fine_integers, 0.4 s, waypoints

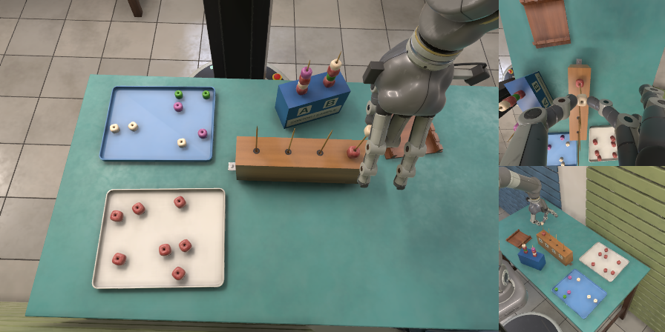R 490 367 1028, 5 1 -100, 99 12 5, 16, tips 0 -20 176, 30 106 171, 0 19 178, -30 105 171. Base. Camera 797 183 1512, -36 -5 -93, -17 98 1
49013,36696,102808,20603,23305,589,1583,0,-2010,17583,3034,10593,17080,0,1903,17772,-3034,10543,17095,0,0,0

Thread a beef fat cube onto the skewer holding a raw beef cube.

48845,36678,96694,20601,23313,642,36,0,-1706,17489,3034,10501,17108,0,1366,17574,-3034,10531,17097,8,3,-1
